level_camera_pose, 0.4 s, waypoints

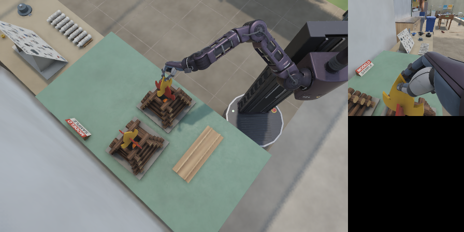R -43 881 484, -51 74 -45, -73 -8 68, 1, tips 13 30 105, 20 44 106, 6 44 106, -8 36 47, -18 35 43. Base. Camera 1225, 0 95 31, 100 0 0
R489720371449574455427492568001t500500500i500500500m500500500r500500500l500500500 B500500500

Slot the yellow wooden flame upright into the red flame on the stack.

R489725371449574455427492568000t500514495i500495498m499493497r500499500
